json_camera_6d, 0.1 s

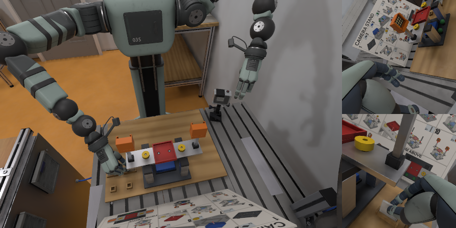R -155 187 608, 49 49 72, 24 72 -65, 0, tips 13 34 104, 14 46 105, 5 37 60, -8 34 53. L 245 -82 616, 1 66 75, 33 -71 62, 44, tips 13 -11 104, 20 -68 105, 5 -68 105, -8 -34 55. Base. Camera 635, 0 -66 -75
{"right": {"position": [-0.155, 0.187, 0.608], "rotation": [0.839, -0.489, -0.240, 0.237, 0.724, -0.648], "gripper": 0.000, "thumb": [0.013, 0.034, 0.104], "index": [0.014, 0.046, 0.105], "middle": [0.005, 0.037, 0.060], "ring": [-0.008, 0.034, 0.053]}, "left": {"position": [0.245, -0.082, 0.616], "rotation": [-0.944, -0.240, 0.226, 0.330, -0.714, 0.618], "gripper": 0.044, "thumb": [0.013, -0.011, 0.104], "index": [0.020, -0.068, 0.105], "middle": [0.005, -0.068, 0.105], "ring": [-0.008, -0.034, 0.055]}, "base": [0.000, 0.000, 0.000]}

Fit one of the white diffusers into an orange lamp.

{"right": {"position": [-0.155, 0.187, 0.608], "rotation": [0.838, -0.490, -0.240, 0.238, 0.724, -0.648], "gripper": 0.000, "thumb": [0.014, 0.045, 0.100], "index": [0.015, 0.037, 0.102], "middle": [0.005, 0.037, 0.058], "ring": [-0.008, 0.034, 0.051]}, "left": {"position": [0.244, -0.083, 0.616], "rotation": [-0.944, -0.241, 0.226, 0.330, -0.713, 0.619], "gripper": 0.045, "thumb": [0.013, -0.011, 0.104], "index": [0.020, -0.068, 0.105], "middle": [0.005, -0.068, 0.105], "ring": [-0.008, -0.034, 0.055]}, "base": [0.000, 0.000, 0.000]}
